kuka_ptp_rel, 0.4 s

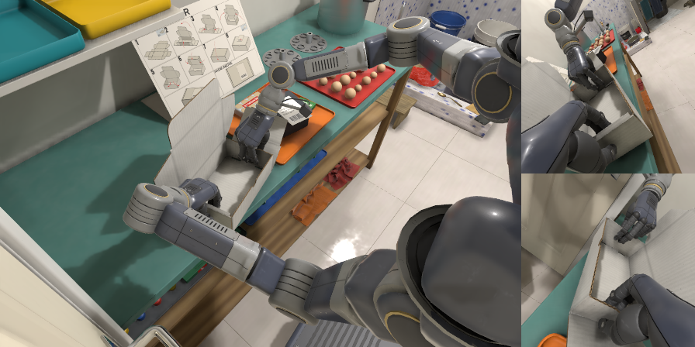R joints 36 74 -104 65 118 -52 -70, 535 -113 850, 2 1 -100, 11 99 1, 0, tips 15 39 124, 24 50 125, 3 53 124, -10 43 56, -22 42 50. L joints -9 33 21 75 34 -103 -82, 508 110 870, 2 -12 -99, -16 98 -12, 3, tips 14 -40 122, 23 -58 124, 7 -58 124, -10 -43 56, -22 -42 51. Torso joints 605. Base. Camera 162 411 1544, 36 -54 -76, -82 -58 2

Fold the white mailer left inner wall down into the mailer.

R: PTP_REL {A1 -0.23, A2 -0.01, A3 0.06, A4 -0.30, A5 0.06, A6 -0.11, A7 -0.04}
R: SET_middle({middle_x -0.4, middle_y -2.1, middle_z -1.8})
L: PTP_REL {A1 -1.00, A2 0.21, A3 -2.94, A4 -0.72, A5 -5.22, A6 1.63, A7 1.71}
L: GRIP(0.2)
L: SET_thumb({thumb_x -1.2, thumb_y 12.2, thumb_z 5.0})
L: SET_index({index_x 1.6, index_y -7.0, index_z 1.7})
L: SET_middle({middle_x 0.4, middle_y -7.8, middle_z 3.5})
